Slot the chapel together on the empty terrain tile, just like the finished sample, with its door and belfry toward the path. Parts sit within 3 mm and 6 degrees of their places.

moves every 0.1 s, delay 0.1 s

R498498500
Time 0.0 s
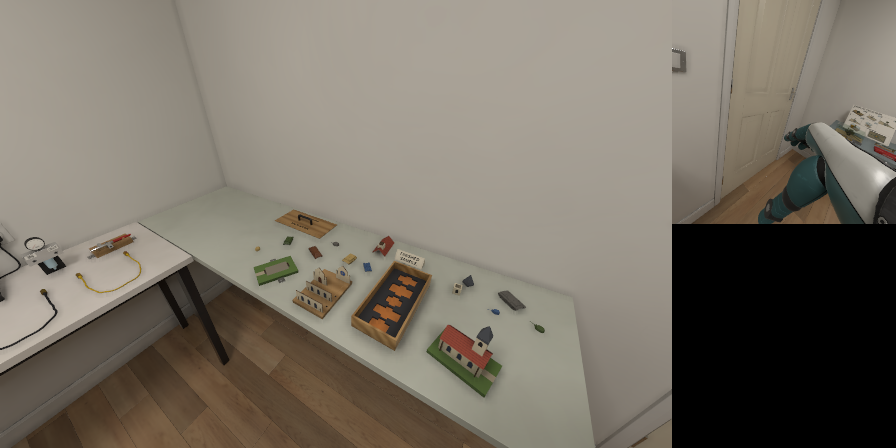C531 R635594256541583539591463484096t515488623i521606624m504606625r487607622l472604602e559632221 E544530

hold
Ri501500500r500489501l500498501
R499499501i502500500m501500500r500458494l502476507
Ri502500500m502500500r502437467l506446496
Rm502500500r503451448l507440468
Rl505463455
Rl501490466
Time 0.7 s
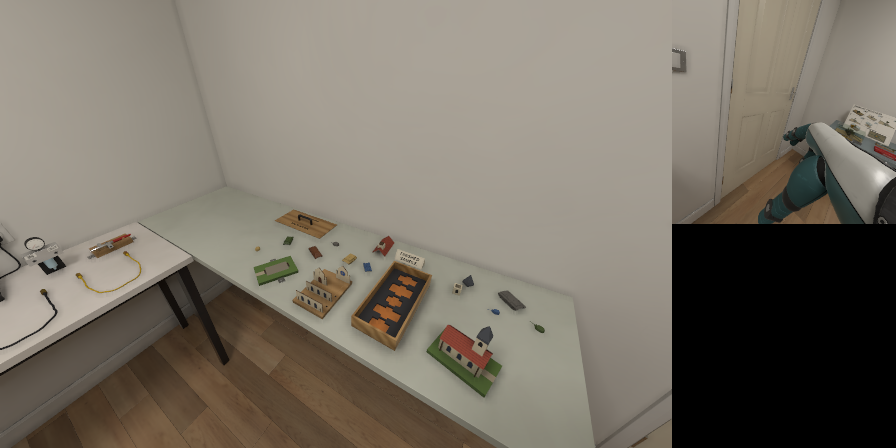C531 R635594257541583539591463484096t515488623i523605624m506606625r489542589l477548596e559632221 E544530

hold
Rr500500498l500502495
Rr500501496l501501497 B500501502
Rr500501496 B500503508
Rr500500498l500500499 B500506517
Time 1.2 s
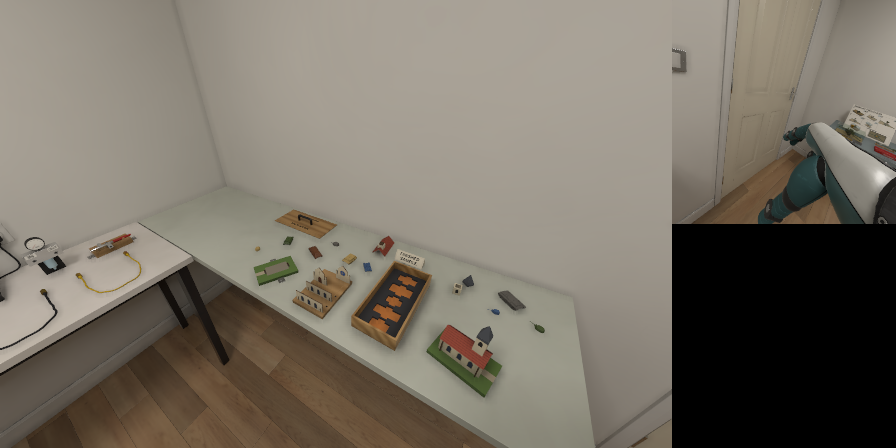C531 R635594257541583539591463484096t515488623i523606624m506606625r490540569l479539561e559632221 E544530

Rr500500499 B499510526
B499514534
B498516542
B498519549
B498522556
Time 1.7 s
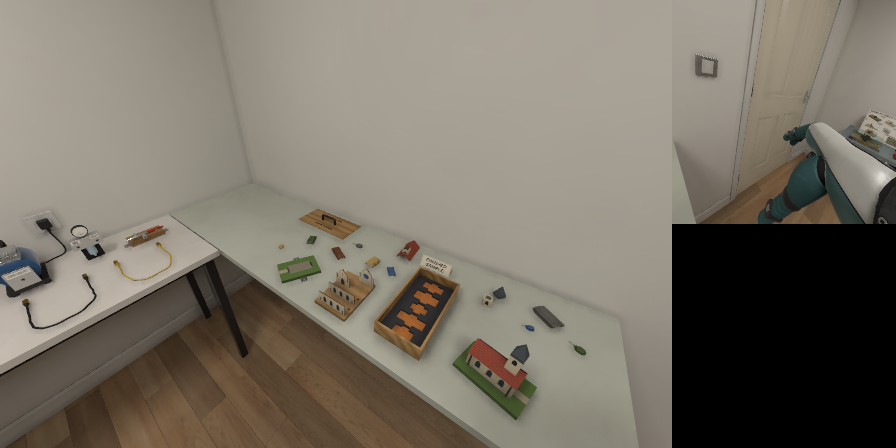C531 R635594257541583539591463484096t515488623i523606624m506606625r490540566l479539560e558632221 E544530

B498524562
B497526568
B496528573
B496529576
B496530580
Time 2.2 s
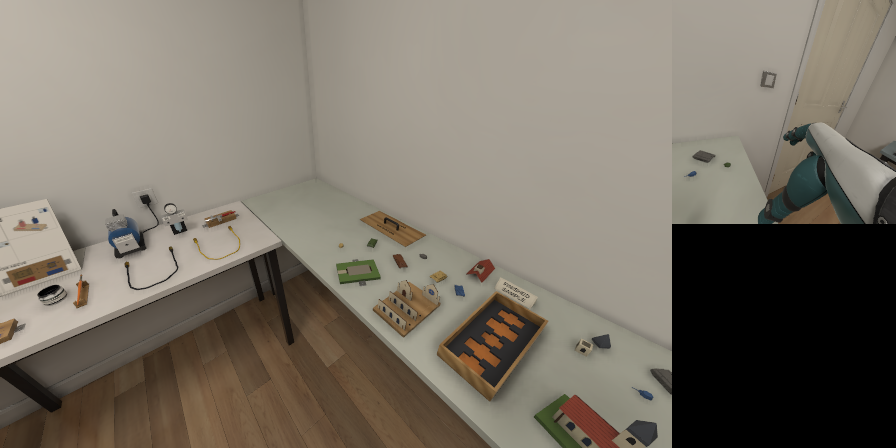C531 R635594257541583539591463484096t515488623i523606624m506606625r490540566l479539560e558632221 E544530

B496531582
B496532583
B496533585
B496532584
B496531582
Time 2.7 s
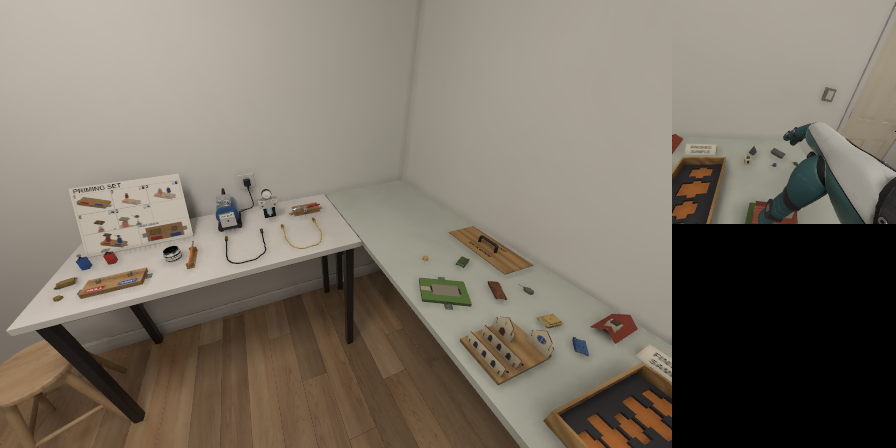C531 R635594257541583539591463484096t515488623i523606624m506606625r490540566l479539560e558632221 E544530

B496531580
B496529576
B497528573
B497526568
R499498500 B497524562
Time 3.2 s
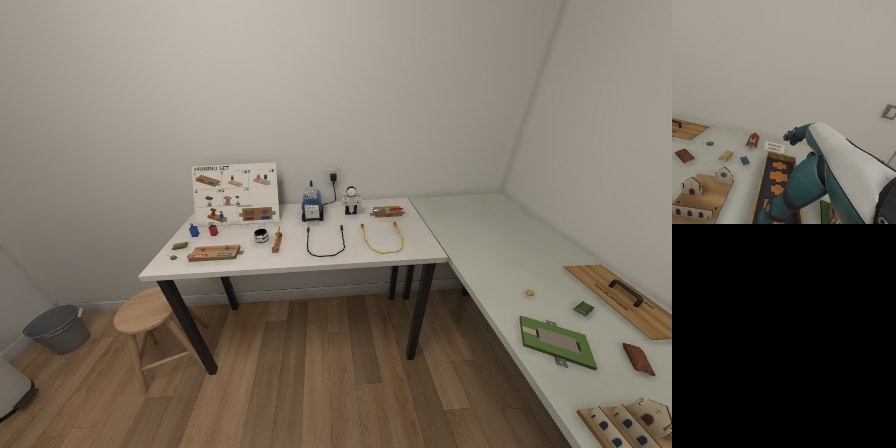C531 R635594256541583539591463484096t515488623i523606624m506606625r490540566l479539560e559632220 E544530

B498521555
B498519549
B498516541
B499513534
B500510526
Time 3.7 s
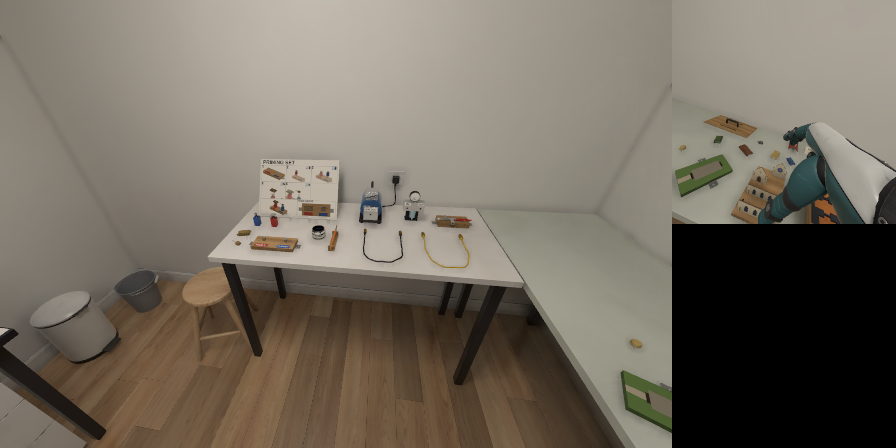C531 R636594256541583539591463484096t515488623i523606624m506606625r490540566l479539560e560632220 E544530

B500506517
B500503508
hold
hold
hold
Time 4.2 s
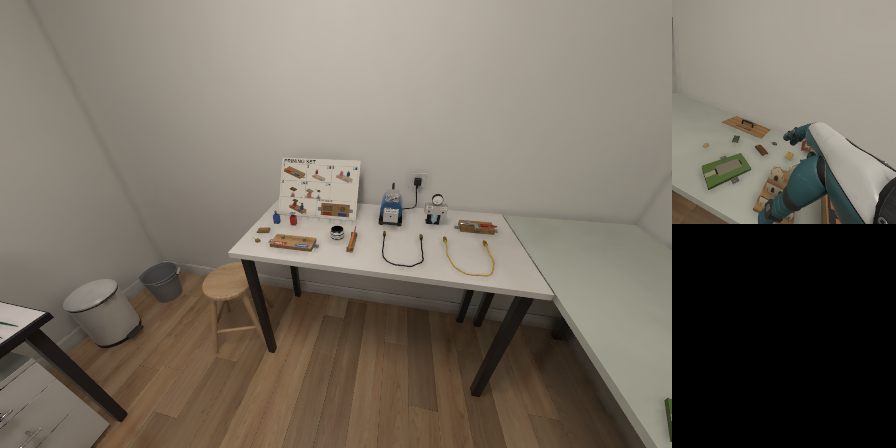C531 R636594256541583539591463484096t515488623i523606624m506606625r490540566l479539560e560632220 E544530

hold
R505502497500500501500t500502501i500497501m500498500
R514507493501500502500t500512501i500485501m500488500
R525512487501501504500t500511501m500488500
R531515483502501505500t500513501i501489500m500488500
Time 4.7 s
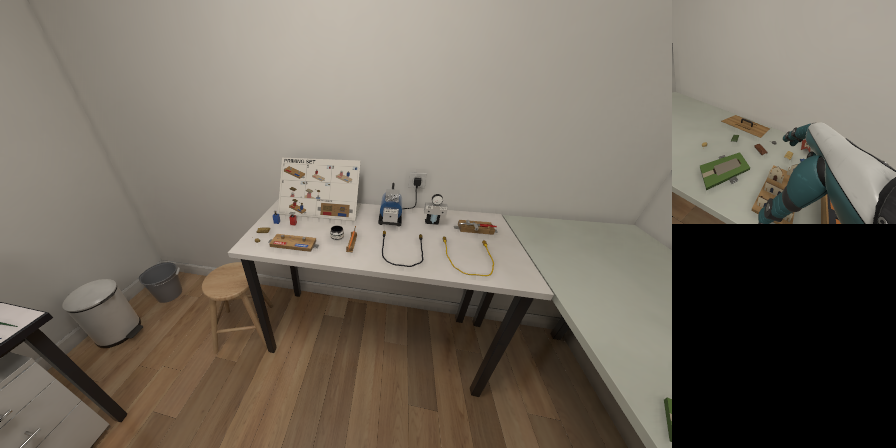C531 R639596255539583539592464484094t515492624i523599626m506602625r490540566l479539560e564632213 E544530

R535518481502501506500t500512500i501490500m500488500
R536518481503500506500t500512500i500489500m500488500
R538519481503501506500t500511500i500490500m500488500
R539520481503501506500t500504500i500499500m500497500
R541521481503501506500t500499500i500499500m500499500
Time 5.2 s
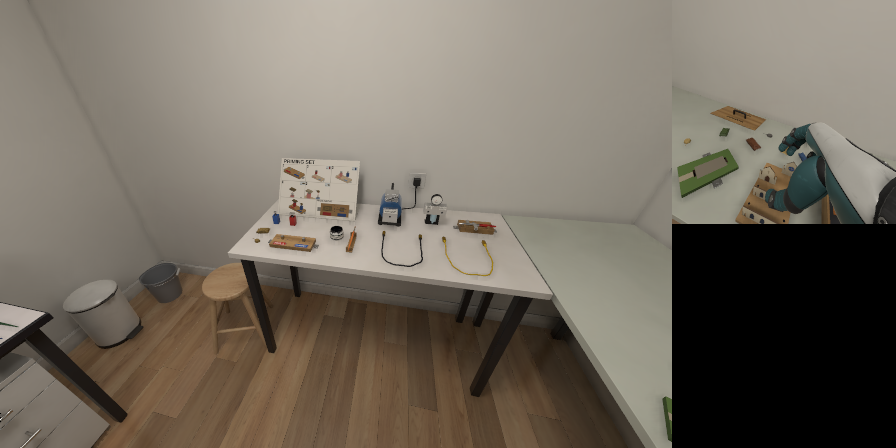C531 R656606246531585542595475481054t515512625i524580626m506582625r490540566l479539560e583616173 E544530

R542520480503501506500t500502500i500498500m500497500
R542521480503501506500t500503500
R542521480502501506500t500502500m500499500
R540520481502500506500t501516497i499491498m500493498r500500498l500500498
R538519482502500505500t500503500i500498500m500498500r499500500l501500500
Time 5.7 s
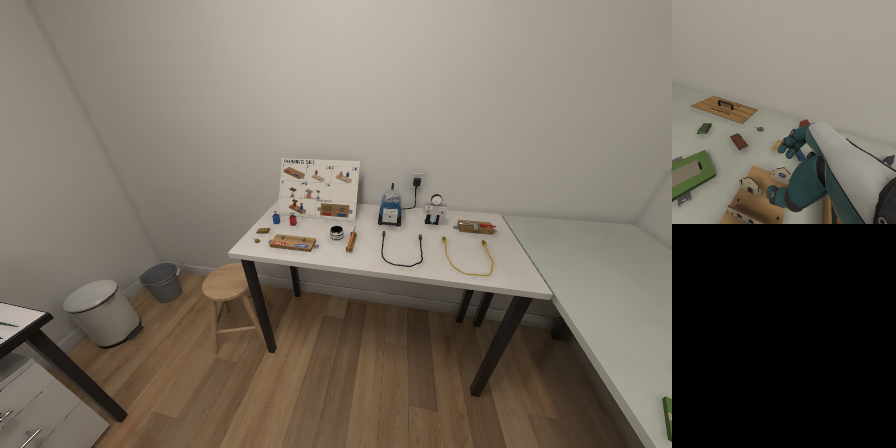C531 R678618236522586545597487479048t515515625i524577626m506578625r490540566l479539560e591600160 E544530

R527517487502501503500t500498500i500502500m500501500r500500501
R513515494501501502500m500503501r500500501l500500501
R503510499
R501505500
R500501500
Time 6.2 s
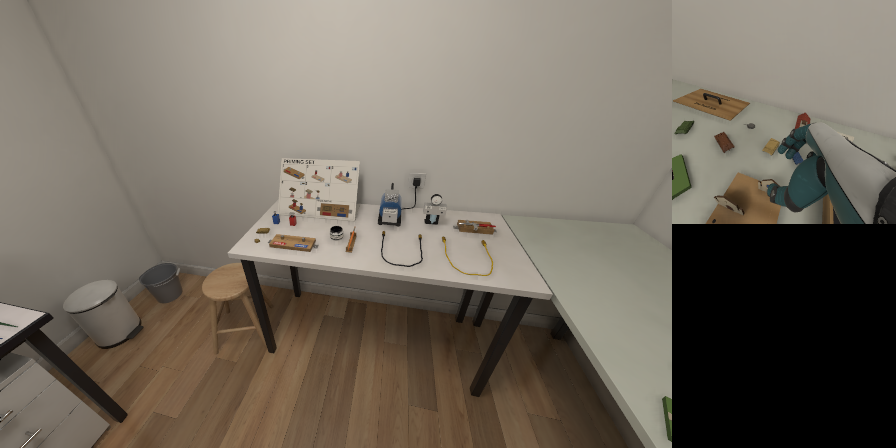C531 R690626230516587548597494478045t515517624i524577625m506577625r490540566l479539560e592603165 E544530

hold
hold
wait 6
R498497501
hold
R498497501
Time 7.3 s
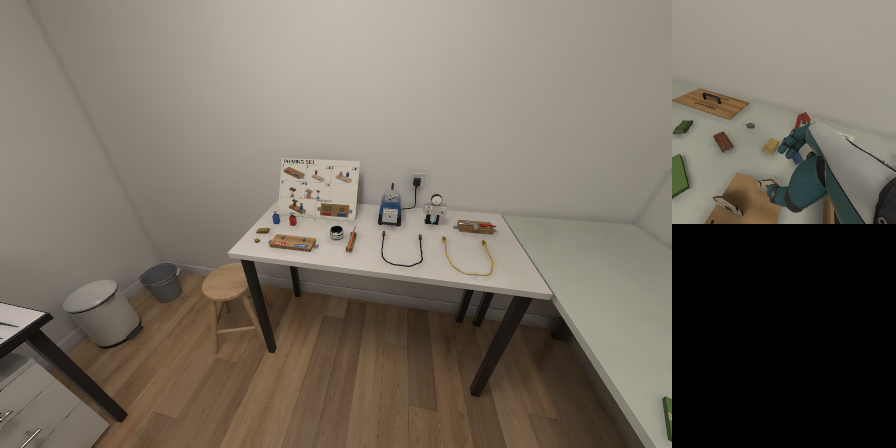C531 R690627230516586547597494478046t515516624i524577625m506577625r490540566l478539560e592603166 E544530

hold
hold
R499502501t500505500i500496500m500495500
R499507503t500506500i500495500
R500511504i500495500m500495500
R500514505t500504500i500495500m500495500
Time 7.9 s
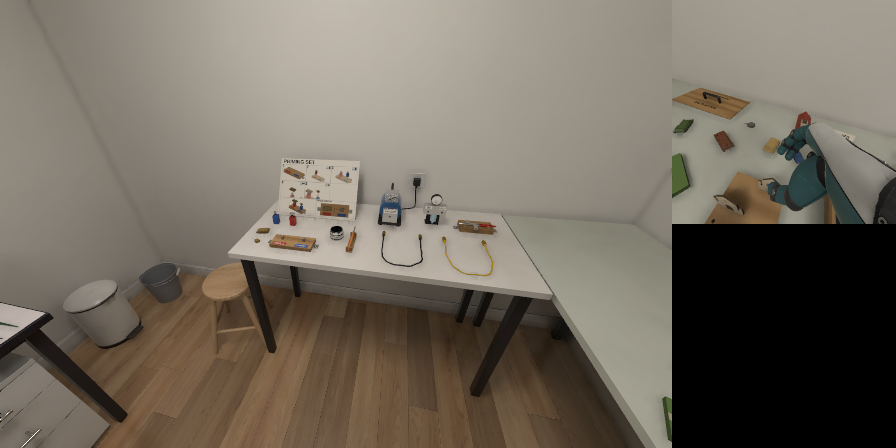C531 R690628230516587547597494478038t515520624i524574625m506573625r490540566l478539560e592604167 E544530

R500514505t500504500i500495500m500495500
R500514504i500495500m500495500
R500512502t499504500i500495500m500495500
R499512501t499504500i500495500m500495500
R499512501t500504500i500495500m500495500
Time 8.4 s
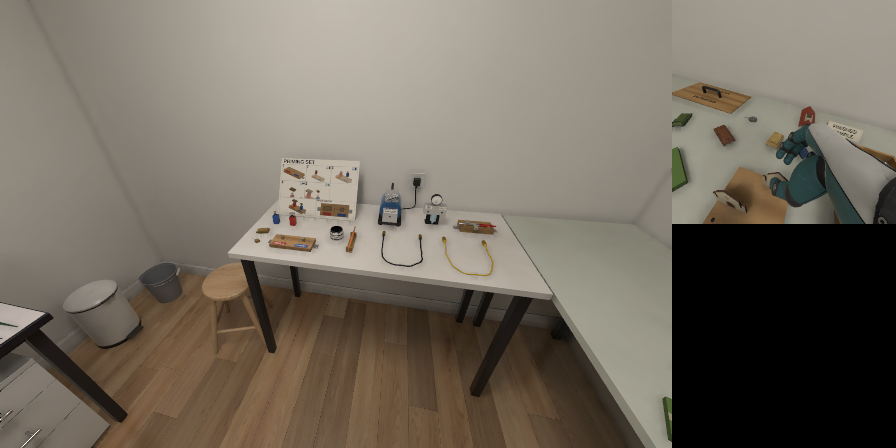C531 R691636232516587547597494478025t515526624i524566625m506566625r490540566l478539560e590610172 E544530

R498512500t500504500i500495500m500495500
R499511500t500504500i500495500m500495500
R498511500t500504500i500495500m500495500
R499506500t500504500i500495500m500494500
R499503500t500505500i500495500m500494500
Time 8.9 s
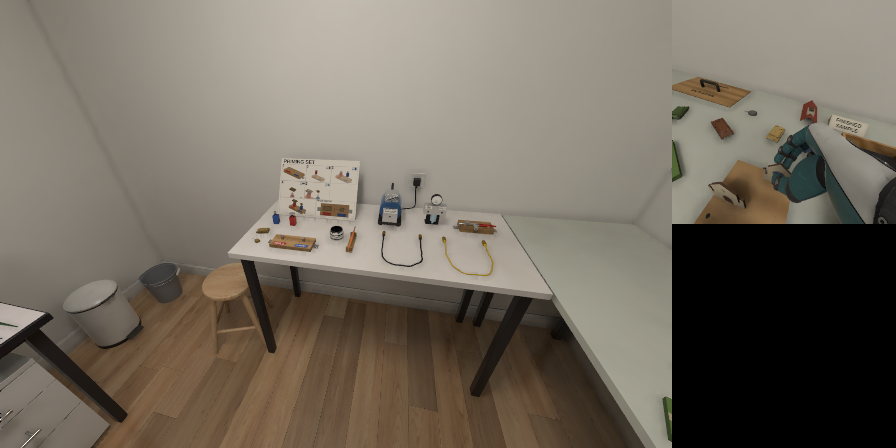C531 R691643232516587547597494478011t515532624i524558625m506558626r490540566l478539560e588613175 E544530

Rt500505500i500494500m500495500
Rt500505500
Rt500501499i500499499m500499499
Rt500501499m500499499r500500499l500500499
hold
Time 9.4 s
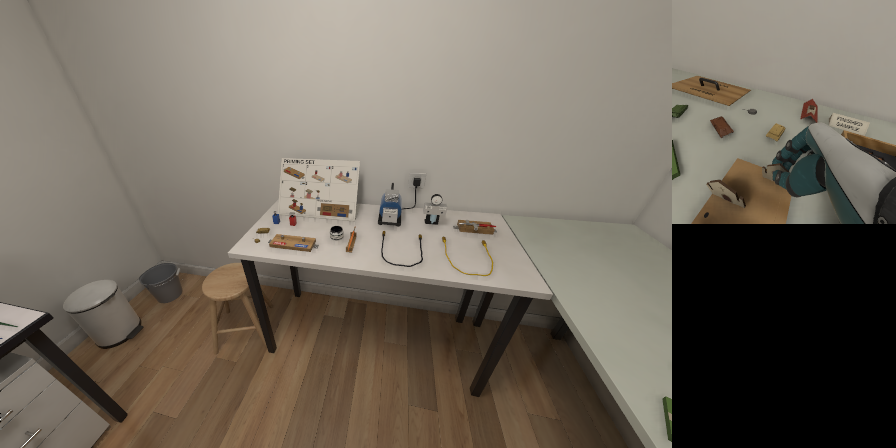C531 R691644232516586547597494478001t515536625i524552626m506552626r490540566l478539560e588613175 E544530

Rr500500498
Rl501500499
Ri500499500
hold
R499495500
R499489500
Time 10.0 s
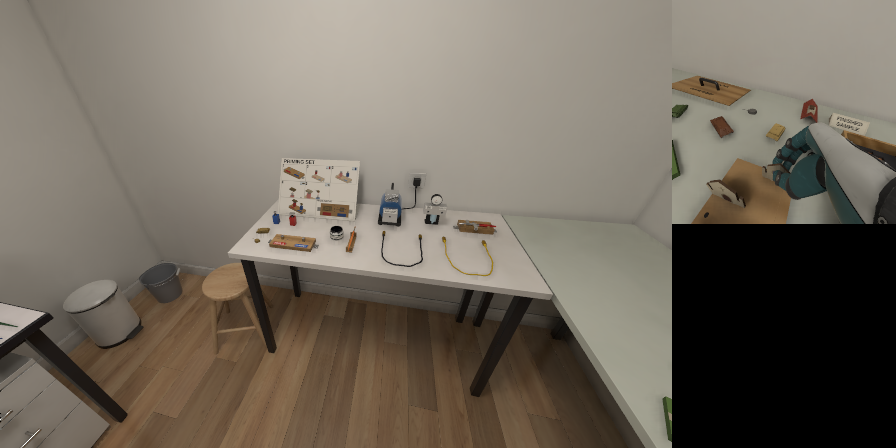C531 R691644232516587547597494478001t515536624i524552625m506552626r490540564l479539558e588613175 E544530

R499480500
R498472500
R498464502
R499458506500501500500
R500463517500504500500
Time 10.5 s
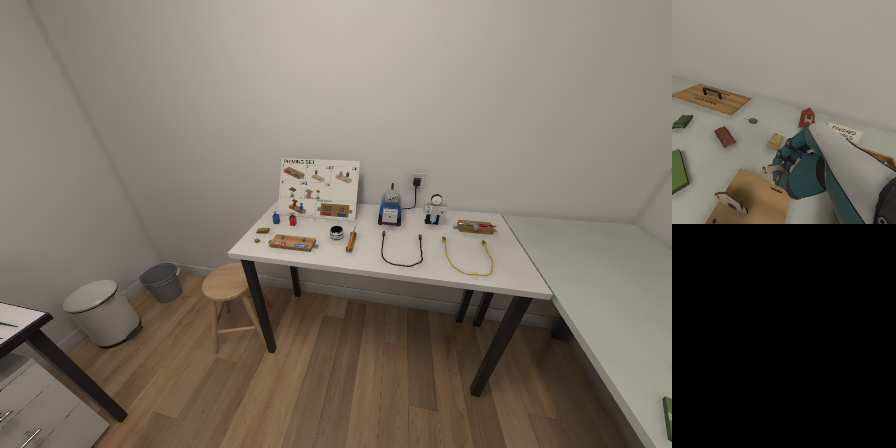C531 R691632233517586547597494477001t515536624i524552625m506552626r490540564l479539558e590609172 E544530

R500475533500508500500i499499500
R500490548500512500500
R501499555500514500500
R500504557500514500500
R500505556500514500500
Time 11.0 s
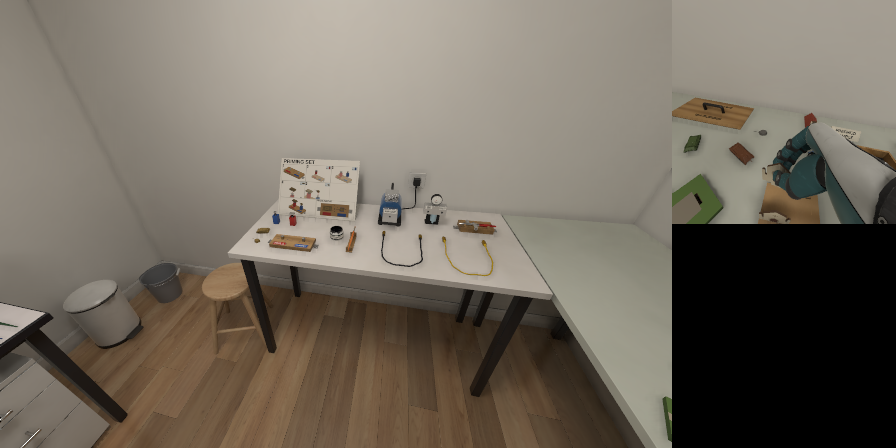C531 R692624253525586544592494460001t515536624i523552626m506552625r490540564l479539558e592615199 E544530

R500505556500514500500
R500504556500514499500
R500505553500514499500
R499507549500513499500
R499511539500510500500
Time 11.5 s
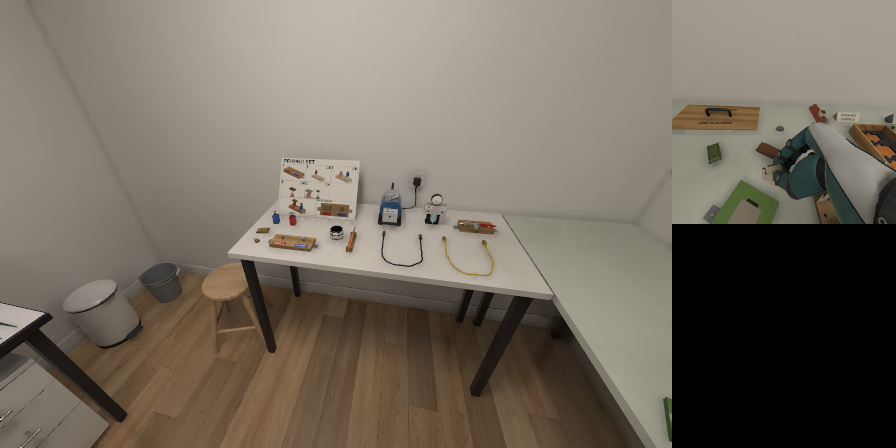C531 R693628280535586537579494439001t515536624i523552625m506552625r490540564l479539558e589608235 E544530

R499518526500506500500
R499522512500503500500
R498520504
R498513501
R498507500500500499500
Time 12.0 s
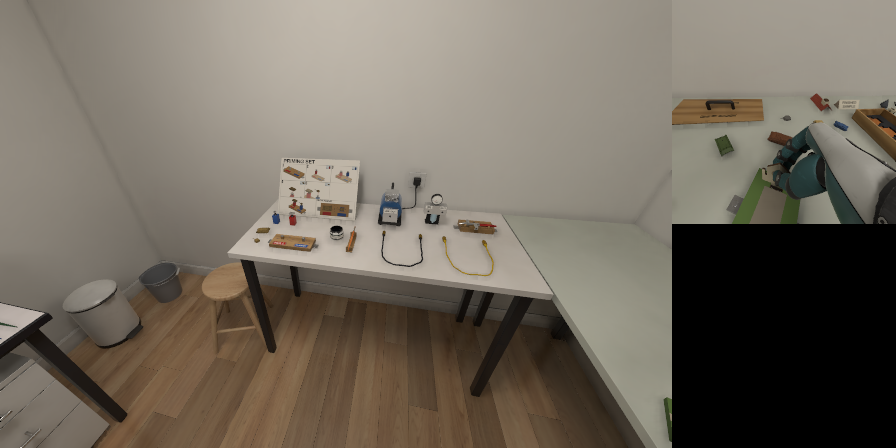C531 R693638290537586534574494433001t515536624i523552625m506552625r490540564l479539558e589598247 E544530

R498503499
hold
hold
hold
hold
hold
R498498500
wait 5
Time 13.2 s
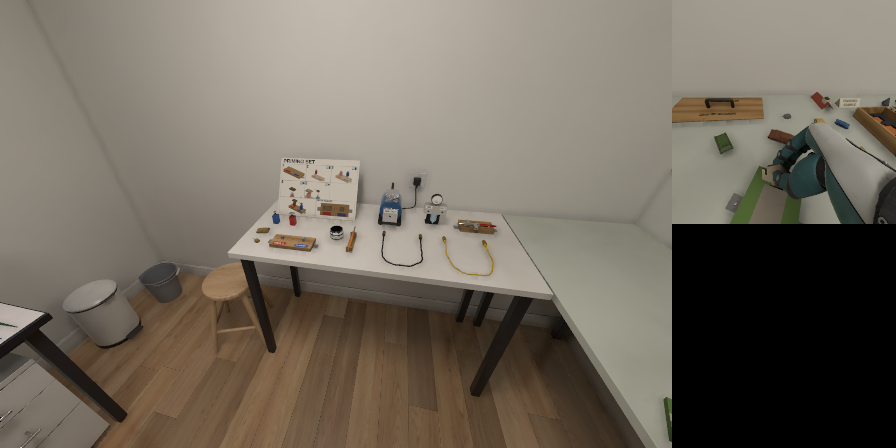C531 R693640290538586533574494433001t515536624i523552625m506552625r490540564l479539558e589598247 E544530

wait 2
R499501498500501499500
R499505498501502498500
R499506498
R499504499
R499502499
R498503499
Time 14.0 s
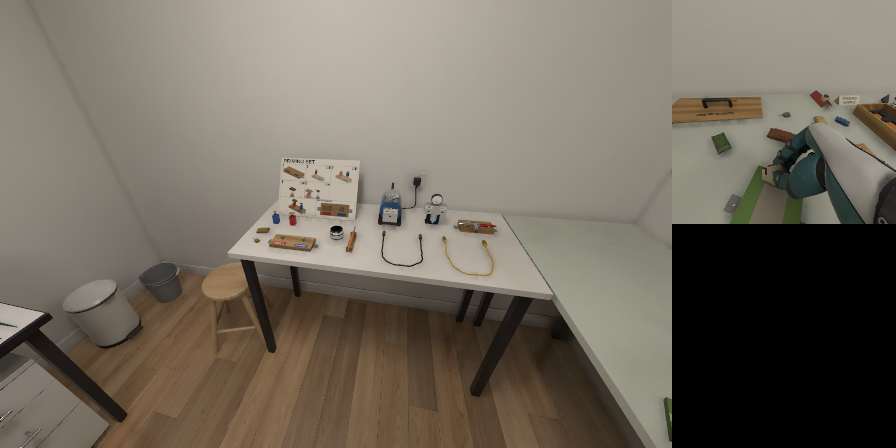C531 R694642290540585533572493431001t515536624i523552625m506552625r490540564l479539558e589598247 E544530

R498503499
R498502500
R498500500
R498499500
hold
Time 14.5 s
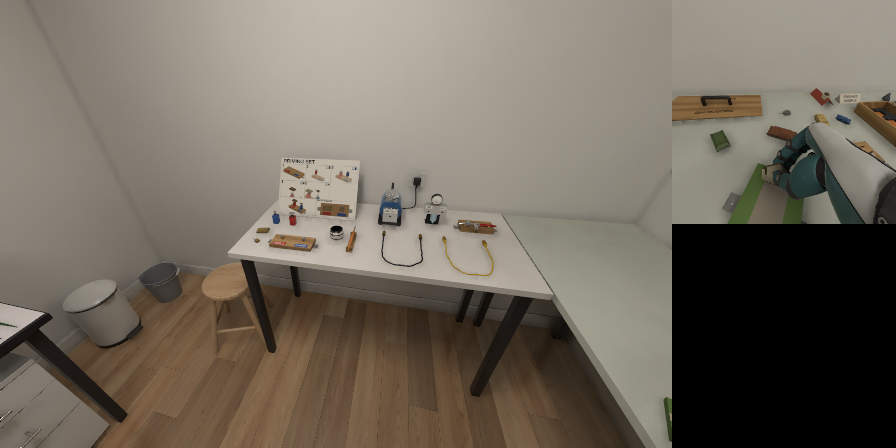C531 R694645289540585533572493431001t515536624i523552625m506552625r490540564l479539558e589598247 E544530

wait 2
Rt500501500
Rt500499500i500499500m500499500
R499497499t500498500i500502500m500502500
Rt500496500i500505500m500505500
Rt500494500i500510500m500510500
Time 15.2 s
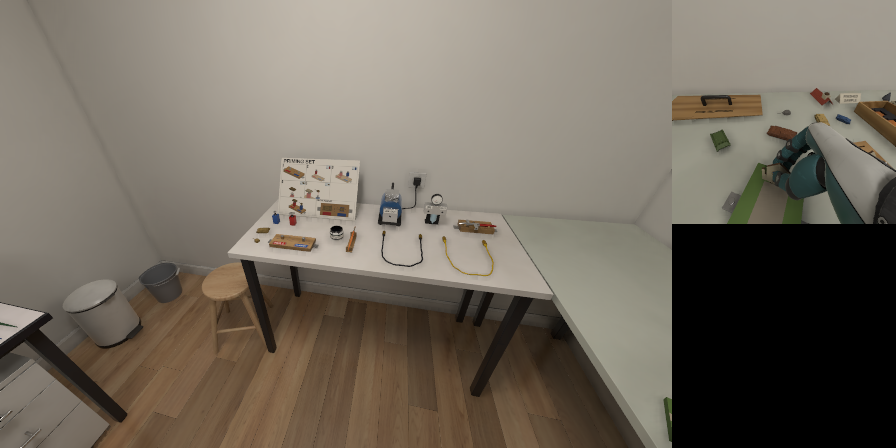C531 R694645289540585533572493431003t515535624i523552626m506552626r490540564l479539558e589598247 E544530

Rt500498500i500508500r500500501l500500501
hold
Rr500500501l500500501
Rr500500501
hold
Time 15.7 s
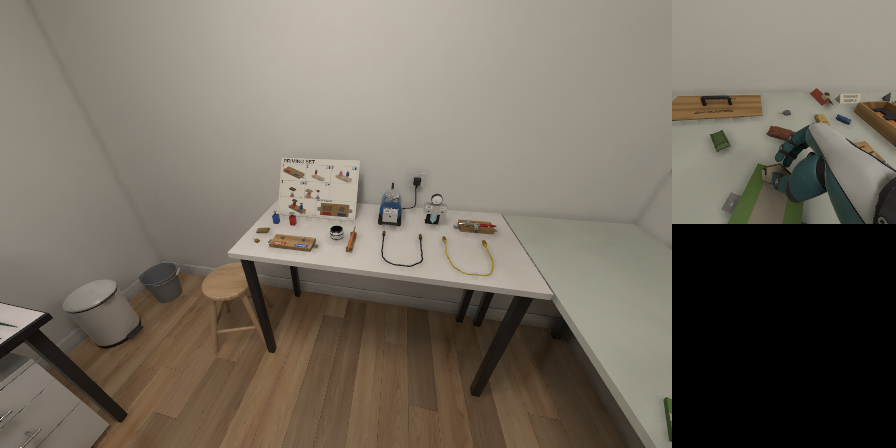C531 R694645289540585533572493431015t515531624i523562625m506562626r490540565l479539559e589598247 E544530

R498497500
hold
hold
hold
R498492500t500494500i500507500m500507500
R498485499
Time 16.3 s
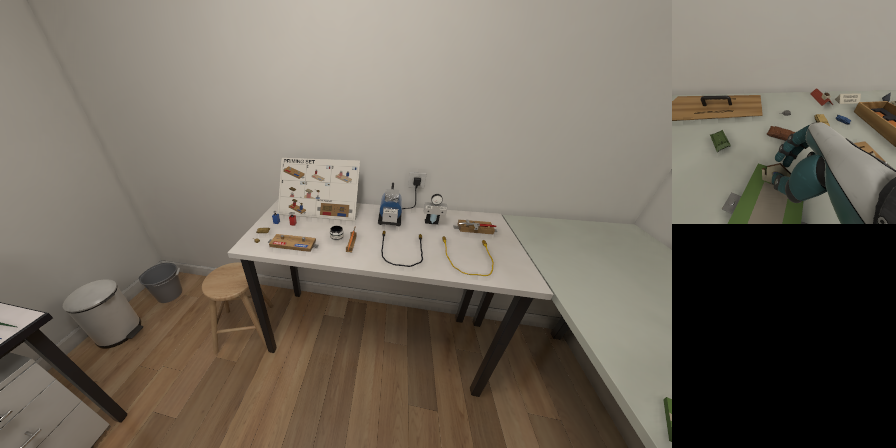C531 R694644289540585533572493431015t515532624i523562625m506562626r490540566l479539559e589598247 E544530

R497475498t500495500m500505500
R497471495500498500500
R495476486500495500500
R493485475499491500500
R491491468499488500500
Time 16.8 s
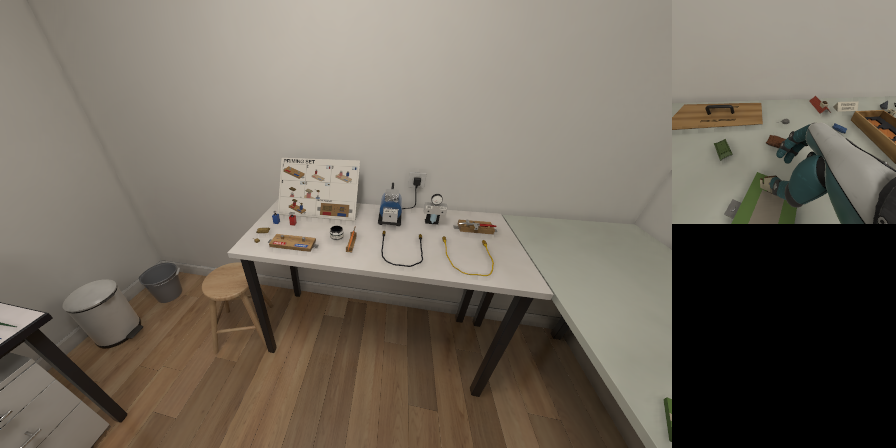C531 R693634287539585535575493434028t515526624i523569625m506569626r490540566l479539559e588603243 E544530

R489494462500485500500
R487497456500483501500
R486498453500482501500
R486497454500482500500
R487498455499483500500
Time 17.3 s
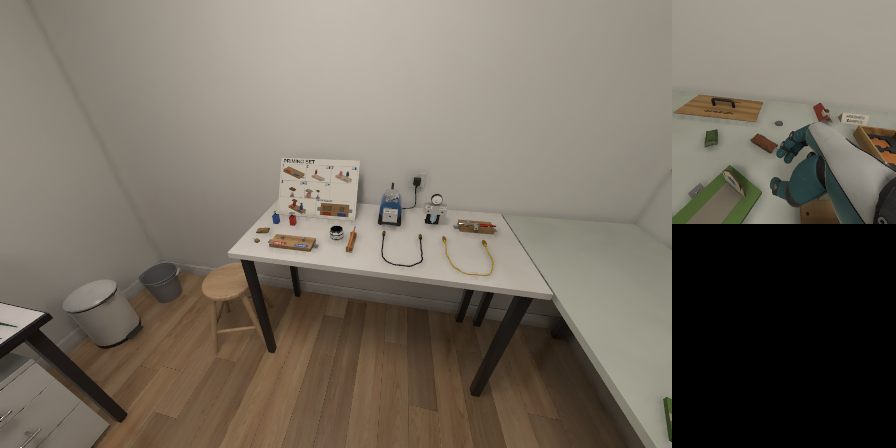C531 R687633267528586543589494456028t515526624i523569625m506569626r490540566l479539559e585619218 E544530

R488499460499484501500
R491502473500489501500
R494506487500494501500
R497505496
R499502499500499500500
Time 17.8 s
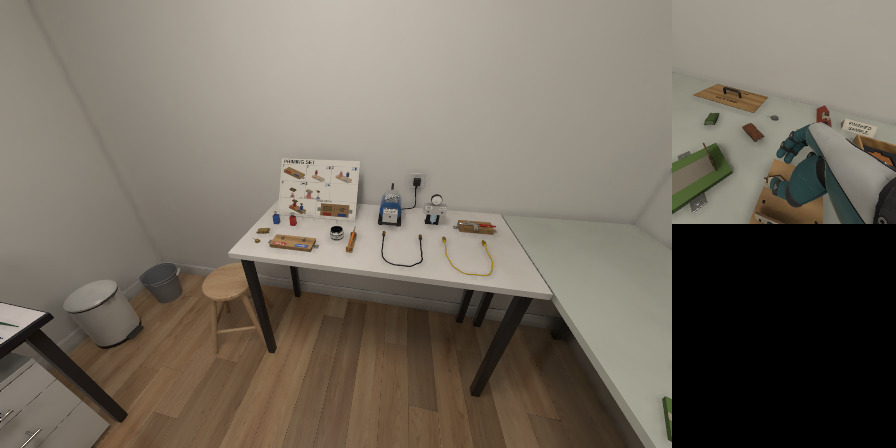C531 R682634251517586547597494477028t515526624i523569625m506569626r490540566l479539559e586620190 E544530

R500500499
hold
hold
hold
R498498500
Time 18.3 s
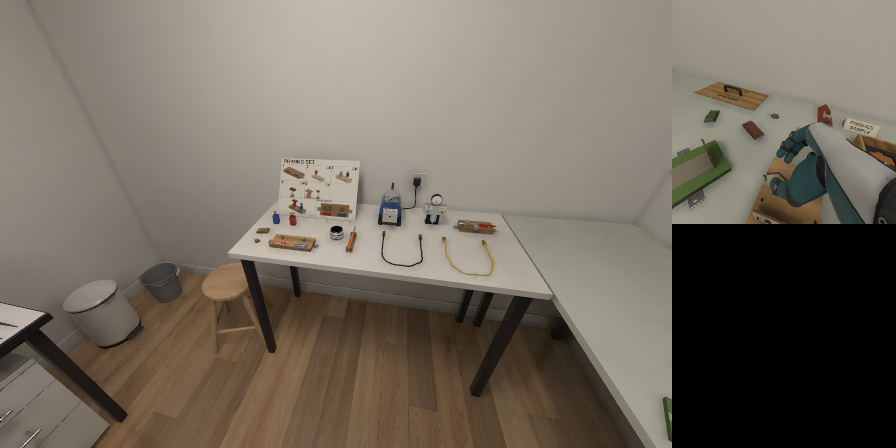C531 R682635250516586548597494478028t515526624i523569625m506569626r490540566l479539559e586619189 E544530

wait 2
R499499500t500501500i500499500m500498500
R499502500t500505500i500495500m500494500
R499506501
R499511501t500504500i500495500m500494500
R499514500t500504500i500495500m500494500
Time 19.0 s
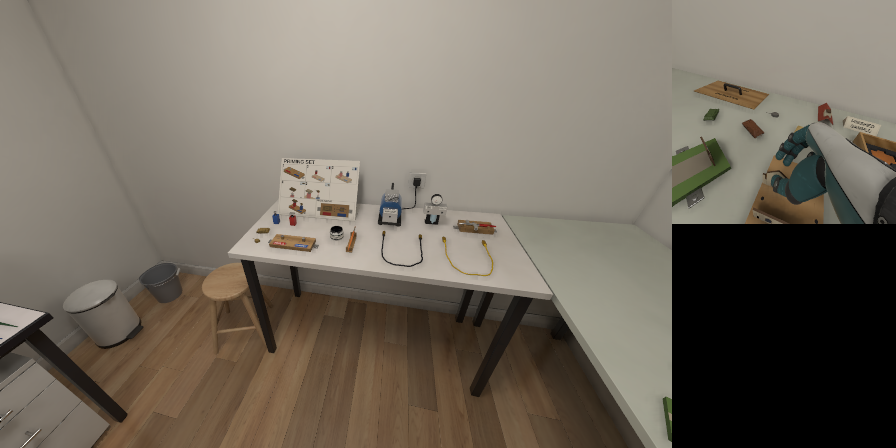C531 R682638251516586548597494478019t515530624i523564625m506563626r490540566l479539559e585620189 E544530

R498515500i500495500m500494500
R498511500t500504500i500495500m500494500
R499506500t500504500i500494500m500494500
R499502500t500504500i500494500m500494500
R499500500t500504500i500494500m500496499
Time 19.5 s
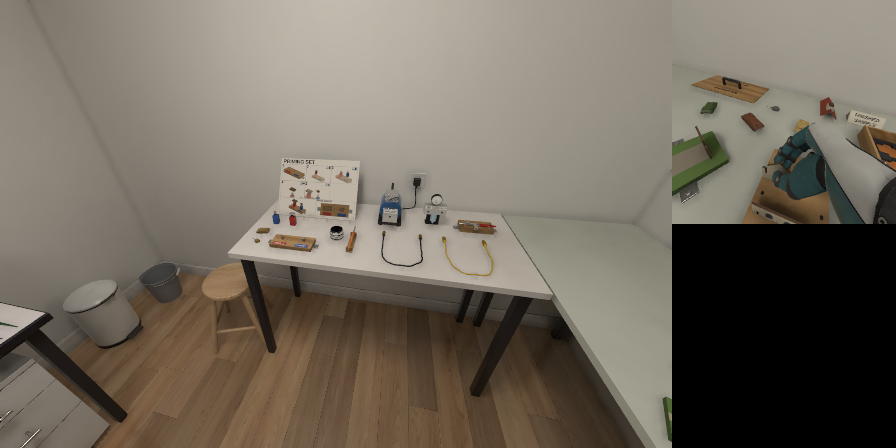C531 R682644250516586548597494478005t515535624i524556626m506554626r490540566l479539559e583622190 E544530

Rt500505500i500495499
Rt500501499i500499499
Ri500501499r500500499l500500499
hold
hold
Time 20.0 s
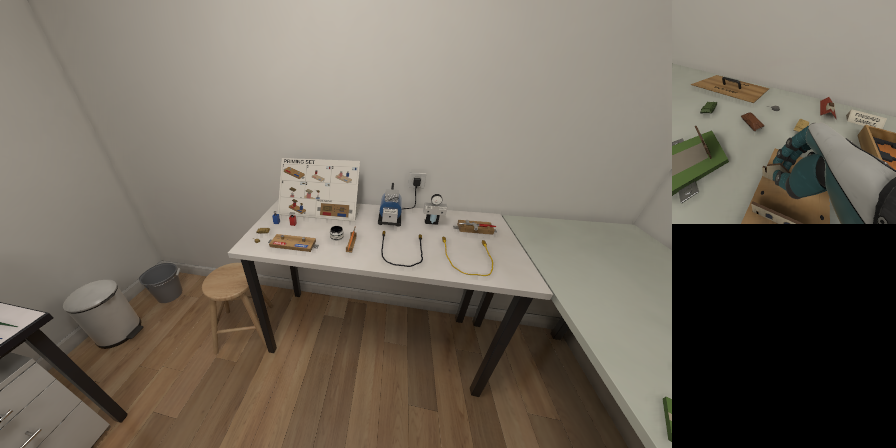C531 R682645250516586548597494478001t515536624i524553625m506552625r490540565l479539559e583622190 E544530

hold
R498492500r500501499
R498485500
R499476500
R499469501
R499462504500501500500
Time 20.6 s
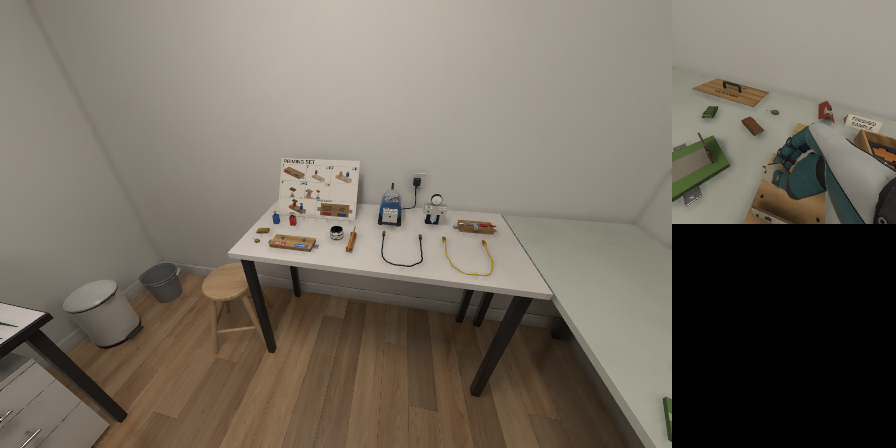C531 R682638250516586548597494478002t515536624i524554625m506552625r490541564l478539558e584621189 E544530

R498460508500502500500
R496468523500506500500
R494480538500510500500
R493493550500513500500
R493501554500514500500
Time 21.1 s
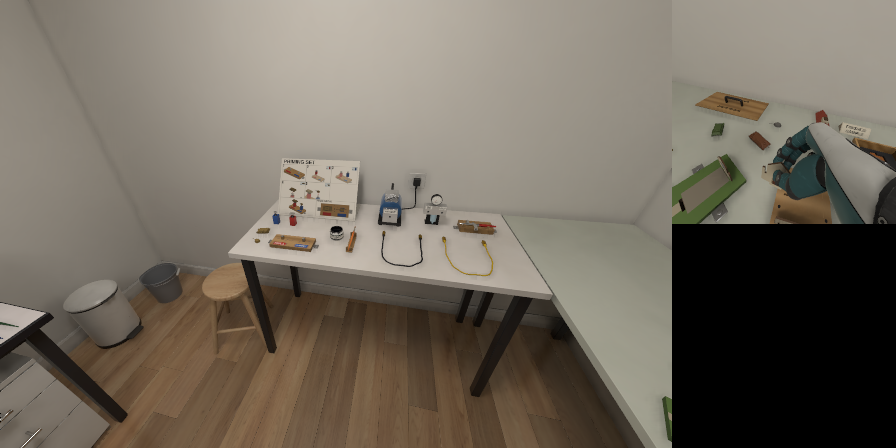C531 R681624262521586546594494468002t515536624i524554625m506552625r490541564l478539558e587619203 E544530

R493505554500515500500
R493505554500515500500
R493504553499515499500
R492505554499514499500
R492507550500513499500
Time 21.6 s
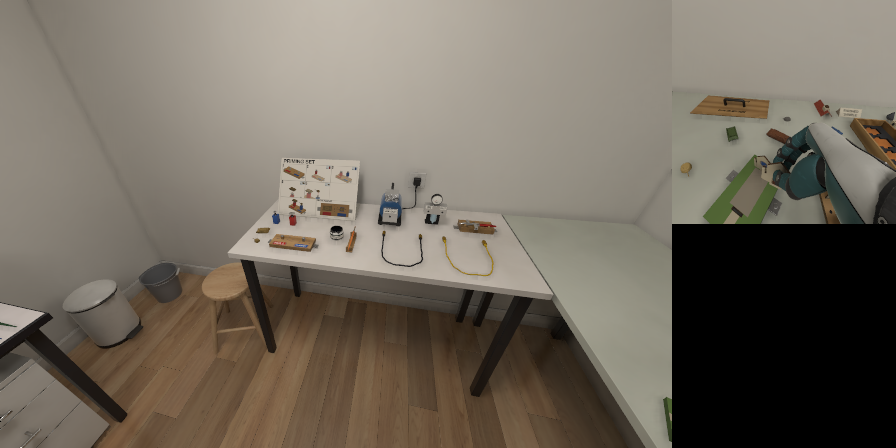C531 R679627289532587538583494444002t515536624i524554625m506552625r490541564l478539558e580614238 E544530

R493511544500512500500
R496517529500508500500
R497521516500504500500i500499500
R498521504
R498514501
